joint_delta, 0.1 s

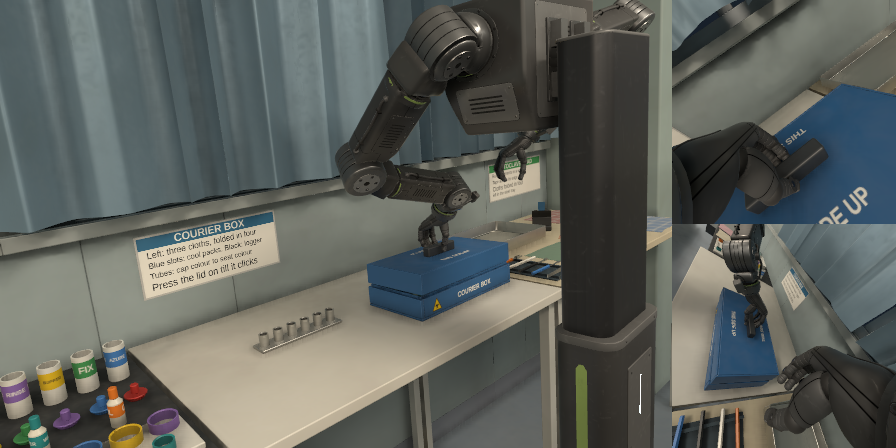R joints 30 110 -74 122 140 -21 -78, 302 -398 286, 0 1 -100, 70 72 0, 32, tips 13 17 105, 18 62 105, 4 62 105, -11 62 102, -23 63 92. L joints 50 4 -107 92 6 -74 108, 370 -130 133, 1 -17 -98, -99 11 -3, 16, tips 12 -24 104, 18 -53 105, 3 -52 105, -11 -52 102, -23 -50 91. Torso joints 936. Base. Camera -464 921 473, 76 -63 -19, -65 -75 -10

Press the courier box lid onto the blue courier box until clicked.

R500501501501500500501501t500500500i500500500m500500500r500500500l500500500 L507506488510489509505485t502465483i499517493m500508497r500504499l501502499 B500500500
